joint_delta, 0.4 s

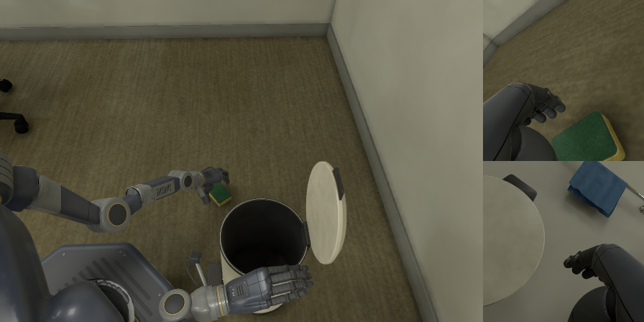R joints 95 63 -140 135 -59 -93 100, 396 -352 472, 69 -49 -53, 43 -31 85, 96, tips 15 -12 123, 21 106 124, 4 106 125, -13 107 122, -28 104 102. L joints -25 38 58 29 -12 -14 -35, 638 129 67, 16 3 -99, -98 12 -15, 84, tips 15 3 124, 21 -96 125, 4 -96 125, -12 -98 122, -28 -98 106. Torso joints 23. Camera 139 -441 1230, 46 40 -79, 68 -74 1

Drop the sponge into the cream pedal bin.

R500500499499499500501500t500500500i500500500r500500500 L623555628281313629469501t500499500i500500500m500500500r500500500l500499500
